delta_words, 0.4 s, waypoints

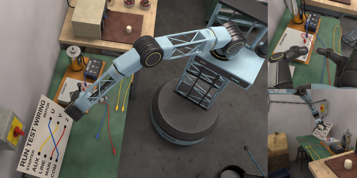R -188 1484 699, 7 70 71, 100 -8 -2, 23, tips 0 -24 158, 30 125 157, 0 22 160, -30 124 157. Base. Camera 1690, 6 90 44, 100 -6 0

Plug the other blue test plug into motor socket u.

R right 33 up 4 near 102 tipnear 29 cw 7 close 1t500500500i500500500m500500500r500500500 B500500500
